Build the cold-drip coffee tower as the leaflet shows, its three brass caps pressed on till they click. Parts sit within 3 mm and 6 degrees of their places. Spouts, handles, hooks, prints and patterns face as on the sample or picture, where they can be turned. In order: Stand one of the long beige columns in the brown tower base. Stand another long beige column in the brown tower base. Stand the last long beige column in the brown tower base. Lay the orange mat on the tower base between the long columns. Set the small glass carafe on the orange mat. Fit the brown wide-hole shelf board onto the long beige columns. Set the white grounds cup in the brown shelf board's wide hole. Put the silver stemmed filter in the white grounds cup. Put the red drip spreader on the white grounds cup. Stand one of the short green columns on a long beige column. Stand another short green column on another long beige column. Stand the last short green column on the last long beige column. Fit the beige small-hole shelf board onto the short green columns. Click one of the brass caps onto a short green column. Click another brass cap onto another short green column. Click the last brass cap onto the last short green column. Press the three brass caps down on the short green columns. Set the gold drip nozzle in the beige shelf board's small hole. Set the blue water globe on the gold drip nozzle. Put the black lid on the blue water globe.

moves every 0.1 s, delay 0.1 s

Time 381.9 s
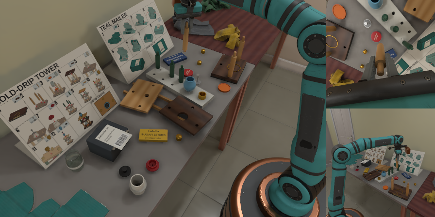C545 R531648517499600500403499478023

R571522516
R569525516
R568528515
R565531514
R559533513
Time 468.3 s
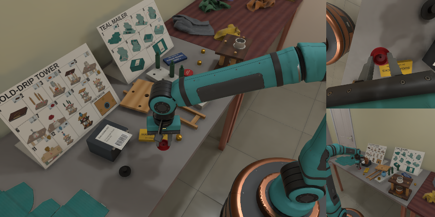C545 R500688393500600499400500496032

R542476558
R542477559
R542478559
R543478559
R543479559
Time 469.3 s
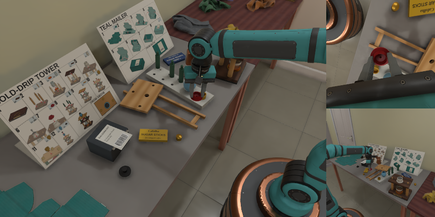C545 R535670441500600499400500496032

R543480560
R543480560
R543480560
R542479559
R542479559
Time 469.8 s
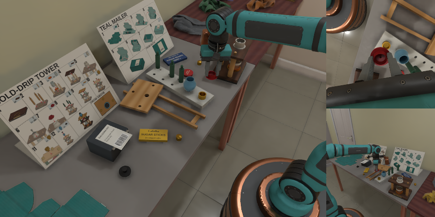C545 R552662465499600499400499496032

R542478559
R542478559
R542478559
R542481559
R543483560
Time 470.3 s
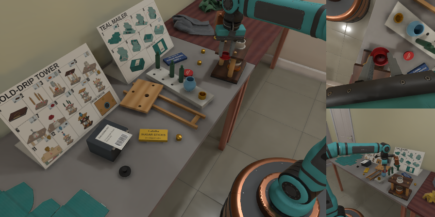C545 R569654488500600499400499496032

R543487560
R543490560
R540495555
R534501547
R525506535
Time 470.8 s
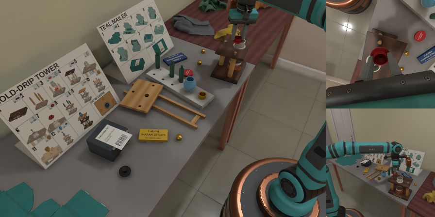C545 R586650512500600499400500496032

R515509521
R508509510
hold
R501502500
hold
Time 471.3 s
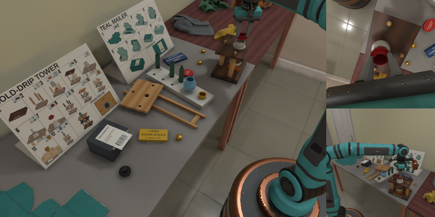C545 R591653519500600500400500496032

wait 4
R500499498
R499499497
hold
hold
hold
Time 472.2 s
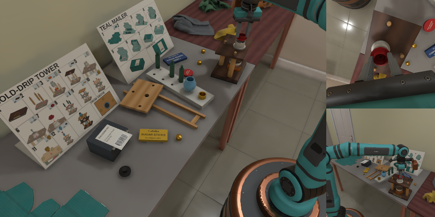C545 R590653519500600500400500496032

hold
R501500499
R501502499
R501503499
R500504499
R500504499
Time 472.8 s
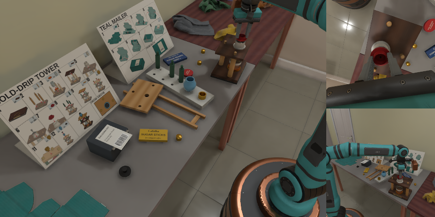C545 R591654519500600500400500496032

R500505499
R500505499
R500505499
R501504499
hold
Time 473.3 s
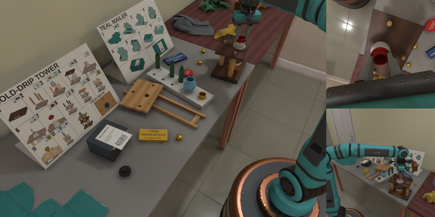C545 R591657519500600500400500496032

hold
hold
R500500498500500500516
hold
hold
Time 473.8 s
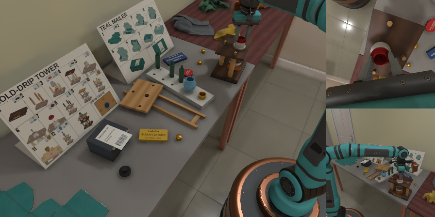C545 R591657519500600500400500496046

hold
R500496499
R500490499
R498485498
R494480496
R484480492501500500494
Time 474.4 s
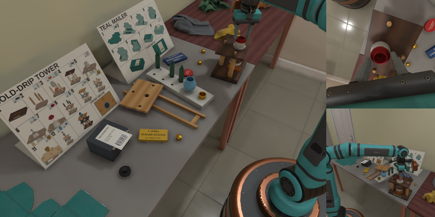C545 R590655519500600500400500496048

R471483487
R457491482
R446499477
R440506475
R437512474
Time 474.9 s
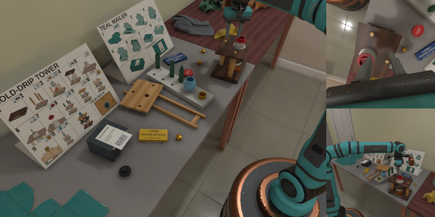C545 R573651512500600501400500495042

R437516473
R436518473
R436518473
R436517473
R437517473
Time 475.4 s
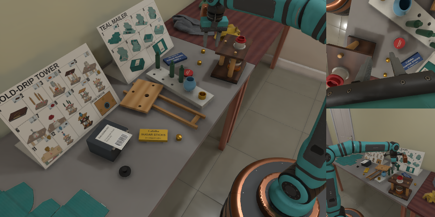C545 R548658502501600501400501495042

R437517474
R440519475
R446519478
R458519482
R472517488
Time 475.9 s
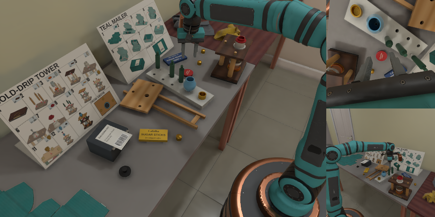C545 R524666494501600501400501496042

R485512493
R494507496
hold
hold
hold
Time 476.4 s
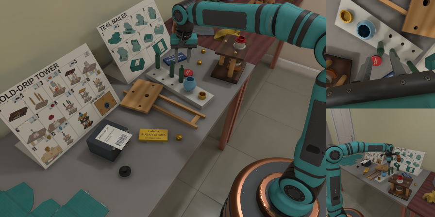C545 R520670492500600500400500496042

hold
hold
R501499500
hold
hold
R501499500
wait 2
R500504500
R500509499499499500500
R500518499
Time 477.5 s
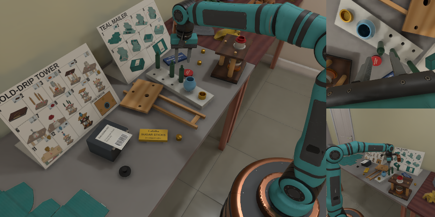C545 R521670492500600500400500496042

R501524499
R501528500
R501529500
R501527499
R500522499
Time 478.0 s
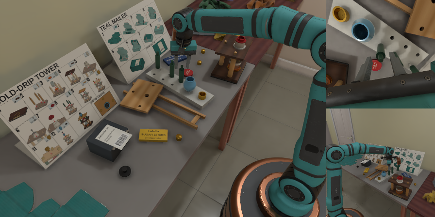C545 R521680492500600499400500495042

R500516499
R500510499
R501505499
hold
hold
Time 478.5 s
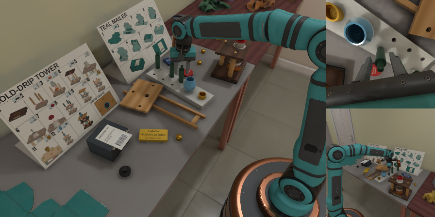C545 R520686492500600499400500495042

R500499500500500500460
R500499500500500500460
R500499499500500500460
hold
R501498499
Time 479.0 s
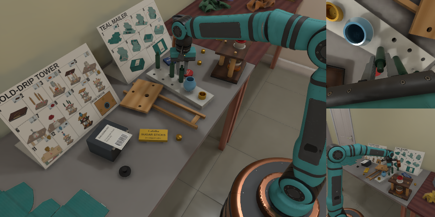C545 R520687492500600499400500495023

R501493499
R501488500
R500481499
R500478499
R500482499
hold
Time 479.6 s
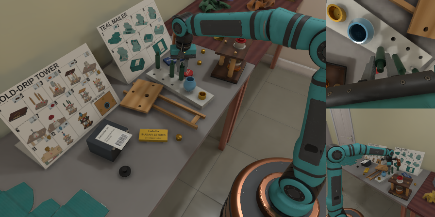C545 R520682492500600499400500495023

hold
hold
hold
R504494502
R509489506
R518479513
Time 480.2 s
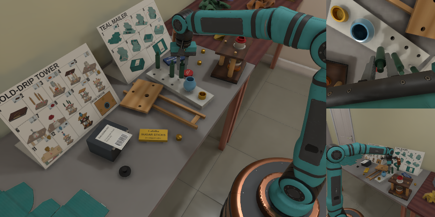C545 R521679493500600499400500495023

R527471521
R536464528
R543460533
R547458537
R548458539
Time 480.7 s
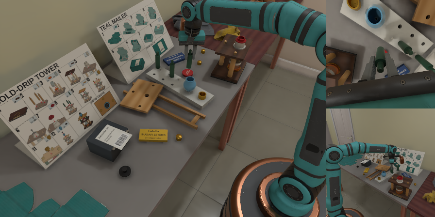C545 R531669501500600499400500495023

R548458541
R548460542
R549463544
R549467546
R552473546
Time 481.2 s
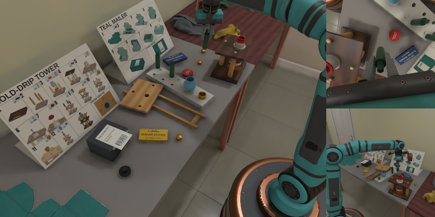C545 R553651519500600499400500495023

R555478544
R561484536
R567490526
R571494516
R571497507
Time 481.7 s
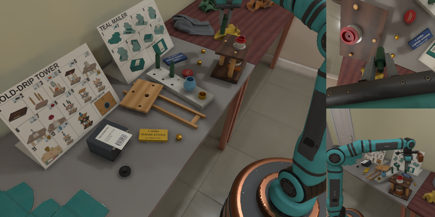C545 R573645534500600499400500495023

R563502502
R551506499
R534511497
R519512498
R508509498
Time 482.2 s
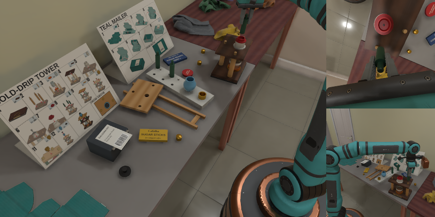C545 R597646536500600499400500495023

hold
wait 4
R500498498
hold
R500498497
hold
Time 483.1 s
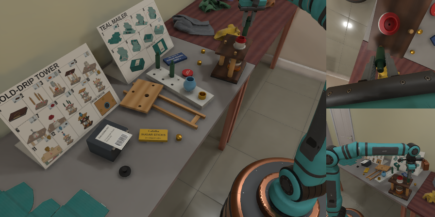C545 R599649536500600499400500495023

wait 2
R500499499
R500501499
R500503498
R500504498
R500505498
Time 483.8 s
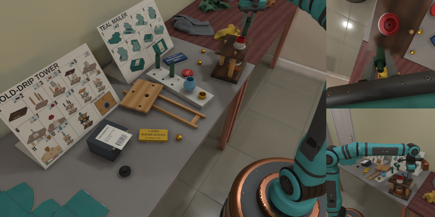C545 R599650535500600499400500495023

R500505498
R500506499
R500505499
R500505499
R500506500
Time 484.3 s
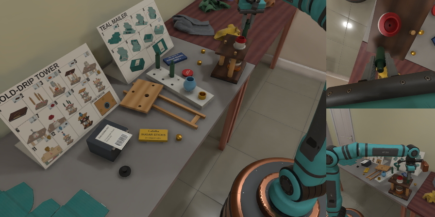C545 R599652535500600499400500495023

R500508500
R500508500
R501509499
R501510499
R500510499
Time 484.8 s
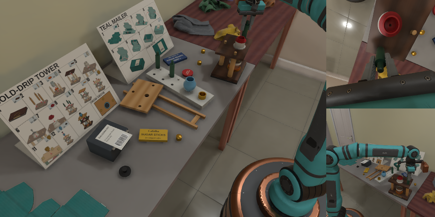C545 R599654535500600499400500495023

R500508499
R500507499
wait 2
R500502499
R500498499
R500497499
hold
R500497498501500500500
